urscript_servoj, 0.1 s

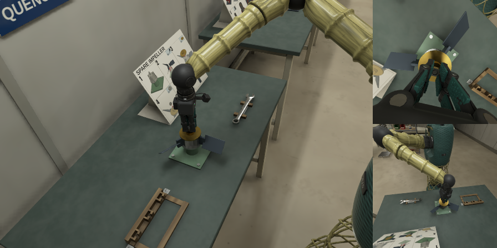R joints 115 39 54 100 107 68 -140, 765 -190 157, 0 1 -100, -21 98 1, 16. Torso joints 689. Camera 427 544 949, 31 -65 -69, -93 -35 -8
servoj([2.0153, 0.6752, 0.9338, 1.7536, 1.8747, 1.1802, -2.4425])
rq_move(219)
set_torso([0.689])

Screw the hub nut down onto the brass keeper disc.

servoj([2.0436, 0.6576, 0.8901, 1.7535, 1.8992, 1.1537, -2.0014])
rq_move(221)
